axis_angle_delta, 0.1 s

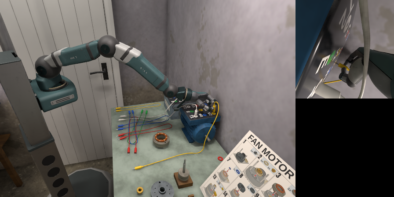R 595 -640 192, 6 -94 -33, 100 5 5, 0, tips 18 37 106, 18 58 108, 7 45 63. Base. Camera -112 -967 657, 56 67 -49, 75 -66 -3

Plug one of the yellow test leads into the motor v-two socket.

position: 0.0 0.0 -0.4; rotation: -0.02 -0.79 0.61 0.1; thumb: 0.2 1.5 -0.8; index: 0.4 -1.6 -1.1; middle: 0.0 0.0 0.0
base: 0.0 0.0 0.0
